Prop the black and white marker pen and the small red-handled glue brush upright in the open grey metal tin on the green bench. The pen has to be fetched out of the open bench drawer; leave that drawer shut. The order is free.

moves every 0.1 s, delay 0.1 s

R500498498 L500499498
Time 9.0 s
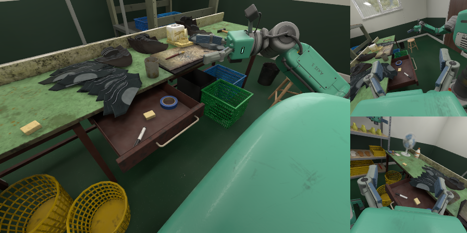C545 R517541360400507496495495600116e628578315 L398520288581507558558500418116e384484184

B500498501
B499493503
B498487507
B498479511
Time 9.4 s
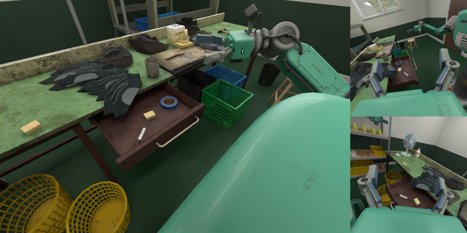C545 R518541360400507496495495600116e629578316 L399521288582507558558500418116e385484185

B497472514
L504498503 B497465517
B496459520
B496453523
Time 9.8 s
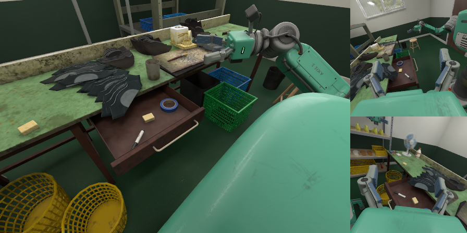C545 R518541360400507496495495600116e629579316 L399521288582507557558500418116e385483185

B495449526
B495444529
R501499500 B494439531
B494435533
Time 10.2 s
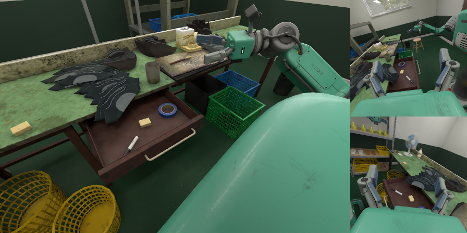C545 R518541360400507496495495600116e628578312 L399521288581507558558500418116e382483184

B494432534
B494429535
B494426537
B494425538
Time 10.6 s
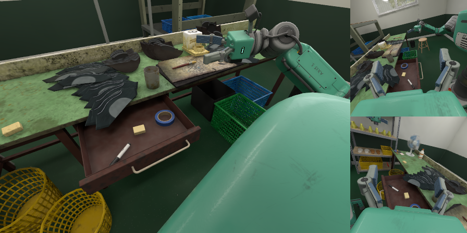C545 R517541360400507496495495600116e629578316 L399521288581507558558500418116e384483185

B494425538
B494425538
B494425538
B494426537
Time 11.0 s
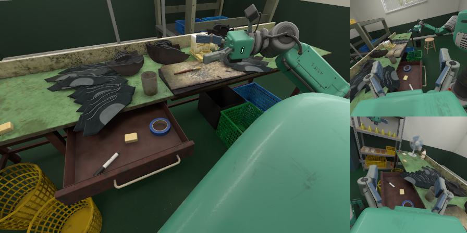C545 R517541360400507495495496600116e628578315 L399520288581507558558500418116e384484184

B494427536
B494430535
B494433534
B495437532
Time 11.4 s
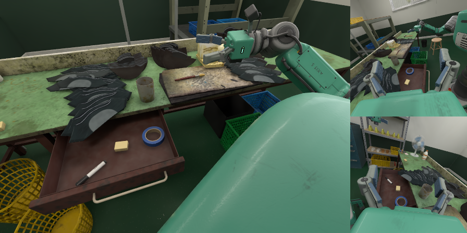C545 R517541360400507495495496600116e628578315 L399520288581507558558500418116e383483184

B495442529
B495447527
B495452524
B496457521
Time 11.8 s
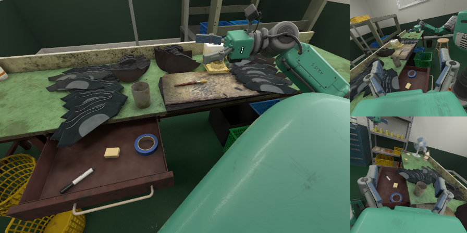C545 R517541359400507495495496600116e627578312 L398520287581507558558500418116e381484182

B497463518
B497470516
B497477512
B498484508
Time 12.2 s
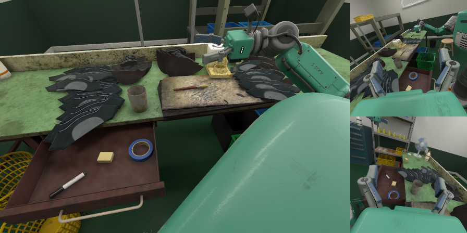C545 R517541359400507495495496600116e627578314 L398520287581507558558500418116e383484182

B499490505
hold
hold
hold
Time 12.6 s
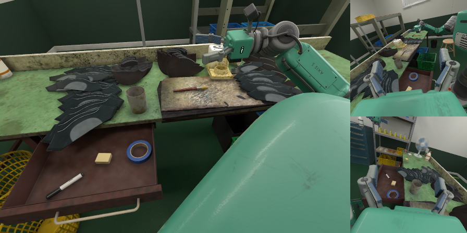C545 R516541359400507495495495600116e628578315 L398520287581507558558500418116e383484182

hold
hold
hold
R488502495500500500492
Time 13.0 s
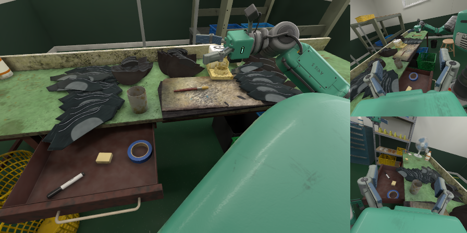C545 R517541359400507496495496600116e628578315 L398520288581507558558500418116e384484184

R473505489501499499484
R459508484501497497500
R452511481502496495476 L499499498
R448514479503494493500
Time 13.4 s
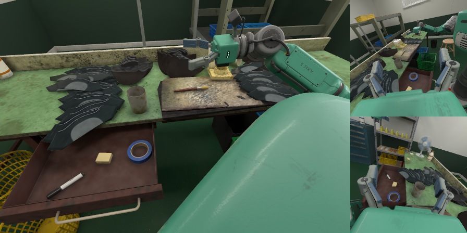C545 R502545354401511492491494599106e627570324 L398520288581507558558500418116e384484184

R448515479503493492478
R448516480503493492500
R449518480503493491492
R450519480504493491500
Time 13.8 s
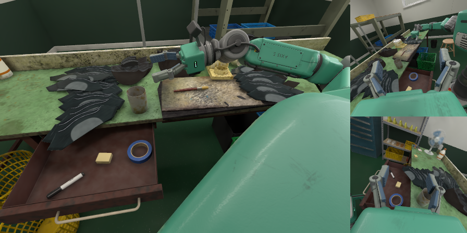C545 R478553345405525481479492597077e616547344 L398520288581507558558500418116e384483183

R450520480504493491491
R450522480503493492500
R450524481503493492492
R451525481503493491500
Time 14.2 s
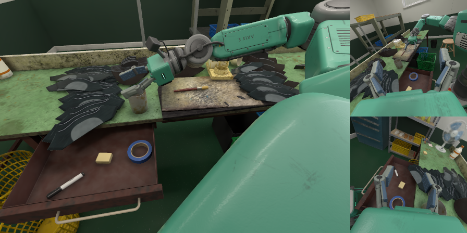C545 R460562339410535474469491595061e591522359 L399520288581507558558500418116e384483183

R452526480504493491491
R453527480504493492500
R454528481503492492494
R455531482503492491500
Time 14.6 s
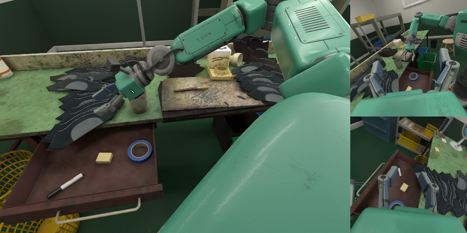C545 R441574331418547467458490590047e562515365 L399520288581507558558500418116e384483183

R456532483504492491500
R458534483504492491500
R460536484504492490500
R462539485504492490500
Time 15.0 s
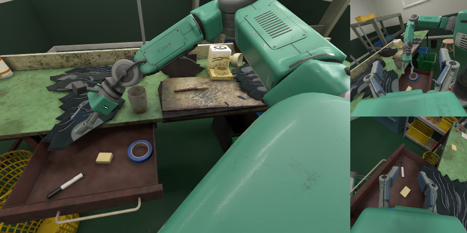C545 R421591324432561460445493583047e536520365 L399520288582507558558500418116e385483183

R463541485504492490500
R467544487504491490500e446531485
R471546488504491489500
R477549490504492490500
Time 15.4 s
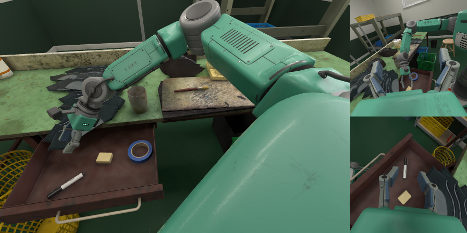C545 R408611319448573455433498575047e514532359 L399521288582507558558500418116e385483183

R483551492503494493500
R490545496502496496500
R496535498
R499519499
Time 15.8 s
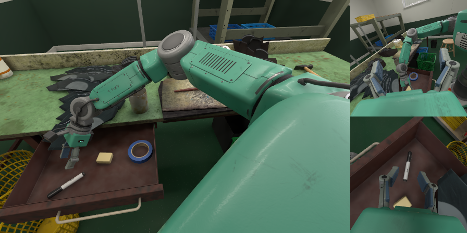C545 R404627317455577454430500571047e504547353 L399521288582507558558500418116e385483183

hold
hold
hold
hold
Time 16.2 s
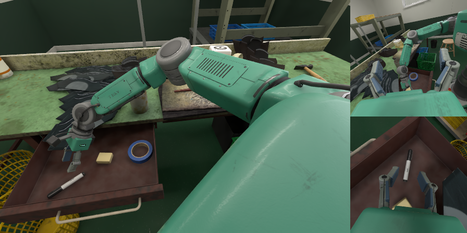C545 R404629317454577455430500571047e504548352 L399521288582507558558500418116e385483183

hold
R502497500
hold
R502497500
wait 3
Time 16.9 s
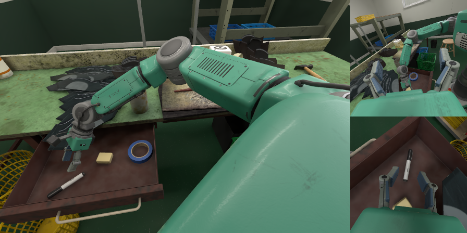C545 R404629317454577455430500571047e504548353 L399521288582507558558500418116e385483183

R501507500
R500517501
R500528501
R500533500e493526490
R501534500
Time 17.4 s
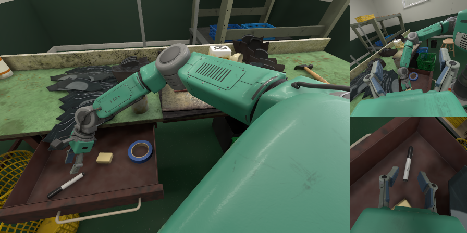C545 R404637318454577455430500571047e502556350 L399521288582507558558500418116e385483183

R501531500
R502526500
R501520500
R501513500
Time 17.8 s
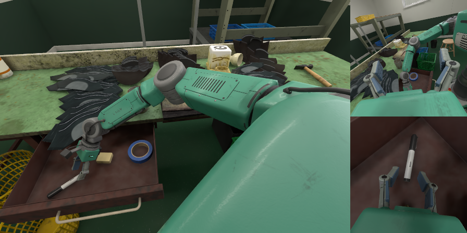C545 R404651318454576455430500571047e501565347 L399520288581507558558500418116e385483183

R501508499
R501503500
hold
R502499500500500500490
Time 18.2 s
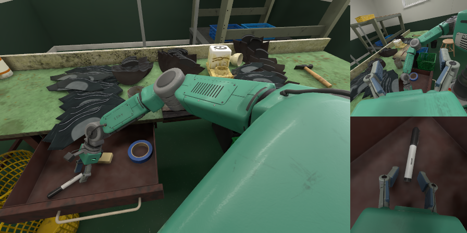C545 R403653318454576455430500571047e501567346 L399520288582507558558500418116e385483183

R502499500500500500460
R502499500500500500490
R502499500500500500490
R501500499500500500464
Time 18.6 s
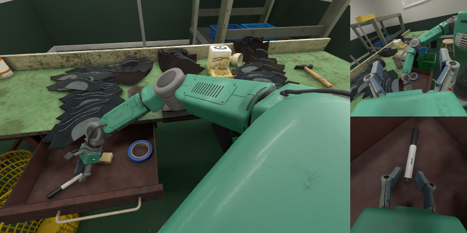C545 R404653318454576455430500571017e501567346 L399520288582507558558500418116e385483183

hold
hold
hold
hold
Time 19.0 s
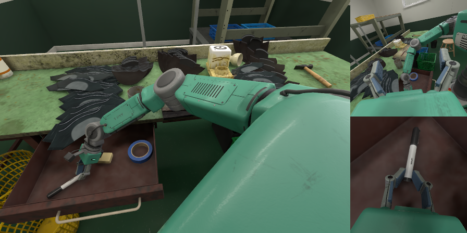C545 R403653318454576455430500571017e501567346 L399520288582507558558500418116e385483184

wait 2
R502491500
R501479500
R500460500
R501448499501500500500
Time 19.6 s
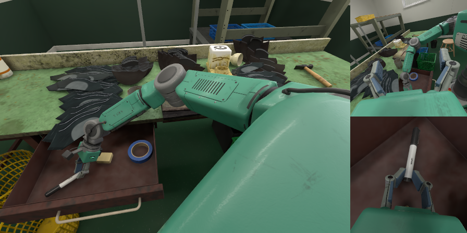C545 R404646317454576455430500571017e502561348 L399521288582507557558500418116e385483183

R502441500504499498500e498448509
R502440500506498495500e494441502
R502440500510496492500
R503440501514495491500
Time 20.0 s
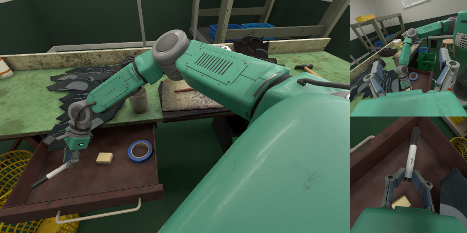C545 R404622318459583461428498570017e500537350 L399521287582507557558500418116e385483183

R505440505516494490500
R508441509516494489500
R512444515516494489500e496451480
R516446520516495490500e500455481
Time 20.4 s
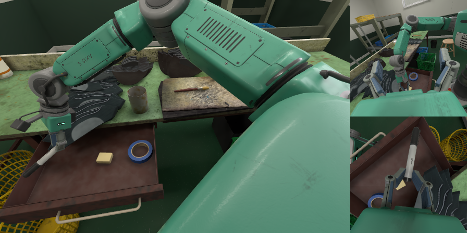C545 R407596323476595481422492562017e498513343 L399521288582507557558500418116e385483183

R521450526516495490500e505462486
R525455531517494489500
R529461537517494489500
R531466541516495489500
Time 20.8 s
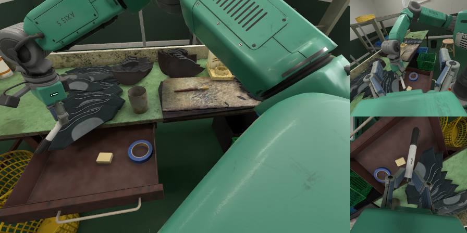C545 R416580334489599501416490554017e503497339 L399521288582507557558500418116e385483184

R533471543516495490500
R534475545516495489500
R535478546516494489500e510485495
R535479546516494489500
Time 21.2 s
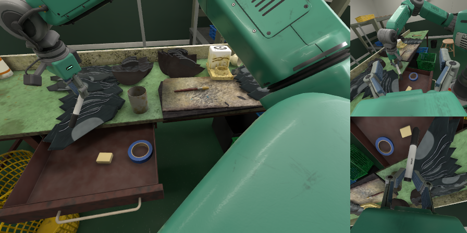C545 R431568355503597525411492544017e509489338 L399521288582507557558500418116e385483183

R535479546517494490500
R535479547517495490500
R535481547517495489500
R536483547516495489500
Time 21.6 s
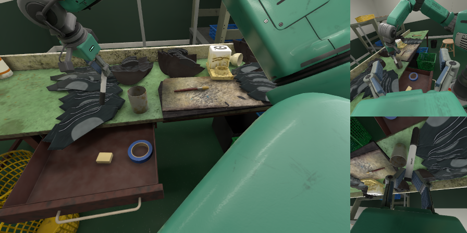C545 R444560374514587548407495536017e515483337 L399520288582507558558500418116e385483183

R536487547516495490500
R535492547515495491500e509496501
R530500539510497494500e507500505
R523506529505498497500e506505508
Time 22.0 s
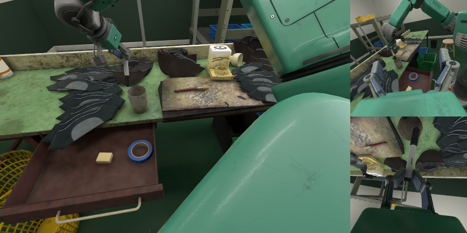C545 R456558390519576562405499530017e521480337 L399520288582507558558500418116e385483183

R513506516
hold
R501498500
hold
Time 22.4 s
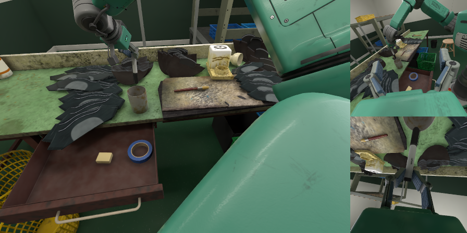C545 R459560395519575564404499530017e522481339 L399520288582507558558500418116e385483183

hold
R501499499
hold
R500499498
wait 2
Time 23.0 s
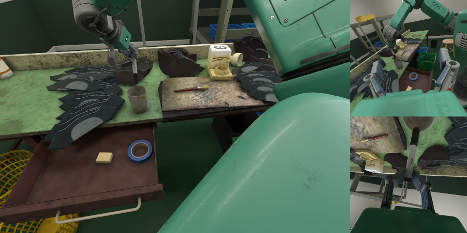C545 R459560394519575564404499530017e522481339 L399520288582507558558500418116e385483183

hold
R502508500
R502518500499501500500
R502529500
R501534500
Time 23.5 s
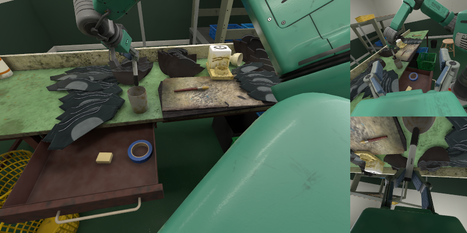C545 R459565395520575563405500530017e520484340 L399520288582507558558500418116e385483183

R501537499
R501537499
R501536499
R501533499
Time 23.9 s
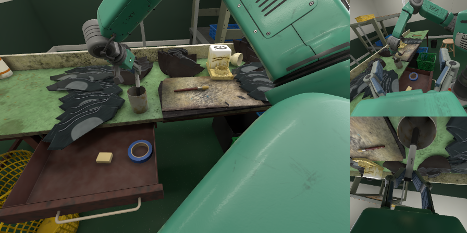C545 R459581395520575563405500531017e515491343 L399520288581507558558500418116e385483183

R501526499
R501519499
R501512500
R502507500
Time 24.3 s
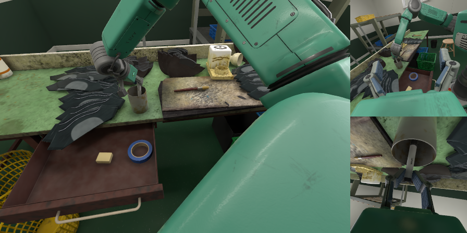C545 R459592394520575563405500530017e511496345 L399520288582507558558500418116e385483183

hold
R501501499
hold
hold
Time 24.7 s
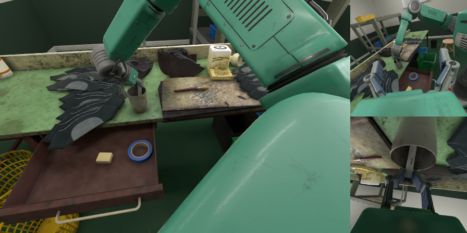C545 R459593395520575563405500530017e511497345 L399520288582507558558500418116e385483183

R501501499499500500519
hold
hold
R502500500500500500500
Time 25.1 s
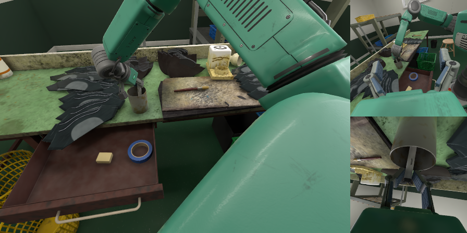C545 R459594395520575563405500530036e511497345 L399520288582507558558500418116e385483183

hold
hold
R500496497
R499492494
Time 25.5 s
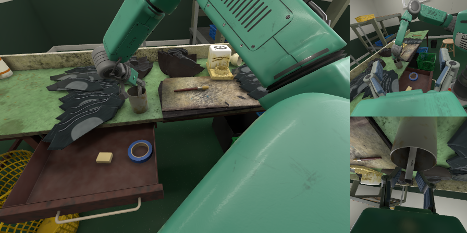C545 R459594394520575563405500530036e511497345 L399520288582507558558500418116e385483183

R497485487
R495476479500500500503
R492470473500500500506
R491467469
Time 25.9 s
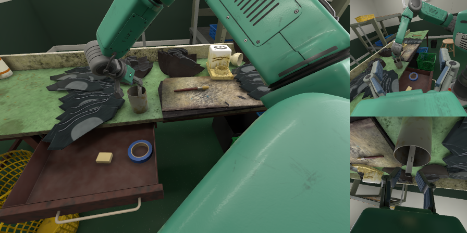C545 R457585387520575563405500530036e512491341 L399520288582507557558500418116e385483183

R491467468500500500510
R491467468
R491469471500500500505
R493475476
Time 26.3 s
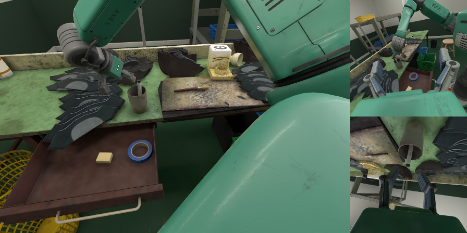C545 R453572374520575563405500530050e512482334 L399520288582507557558500418116e385483183

R496483484
R499492493
hold
hold
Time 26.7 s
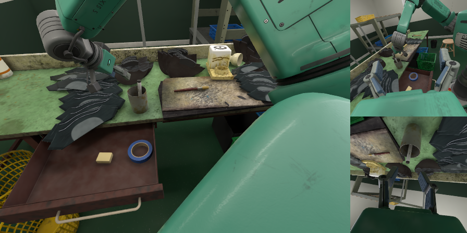C545 R451568370520575563405500530050e512480332 L399520288582507558558500418116e385483183

hold
hold
hold
R502498501
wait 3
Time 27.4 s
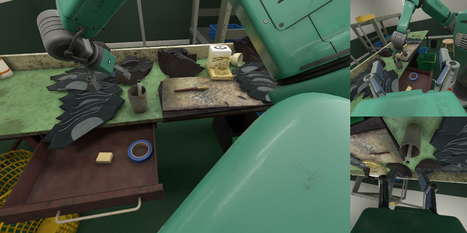C545 R451568370520575563405500530050e512480332 L399520288582507558558500418116e385483183

R513500507499501501500e506498504
R526501515498502502500
R538501523495505506500
R544502527492508509500
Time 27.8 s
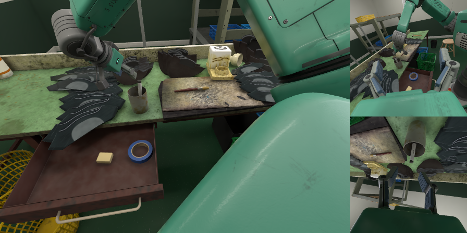C545 R460569376519578560406498533050e521479336 L399521288582507558558500418116e385483184

R546503529490510512500
R544504527489511513500
R543504526489512512500
R542504525489512512497
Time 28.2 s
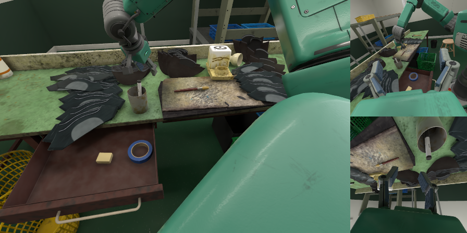C545 R480571389512590542415488551050e544481346 L399521288581507558558500418116e385483183

R541504525490511512500
R540504524490511513500
R539505524490511513500
R539505524489511512500
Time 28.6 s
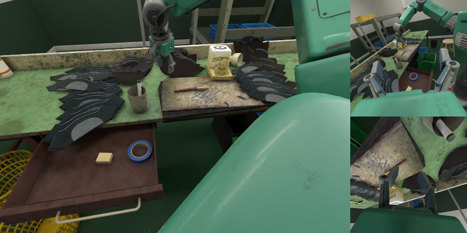C545 R494574398501596529425482564047e567489353 L399521288581507558558500418116e384483183

R537505523489511512500
R536506521490511512500
R534506520490511512500
R532506519490511512500
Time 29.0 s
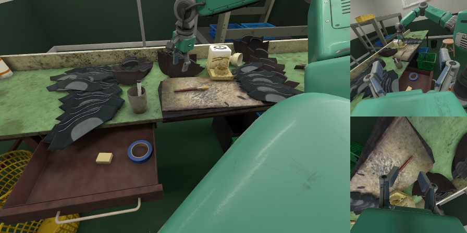C545 R510577408486598512442482579047e585502355 L399521288581507558558500418116e384483183

R530506518489512512500
R529507517489512512500
R527508516490511512500
R525508515490511512500
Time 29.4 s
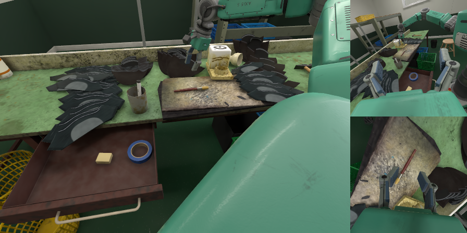C545 R521581415471596502457485589047e596515355 L399521288581507558558500418116e384483183

R522508513490511512500
R519508511490511512500
R517510509490511512500
R515511508490511512500
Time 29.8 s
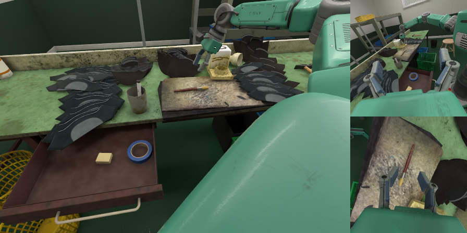C545 R529585421455589493473494596047e601524354 L399521287581507558558500418116e384483183

R513515507492509510500
R510516505495506507500
R506511502
hold
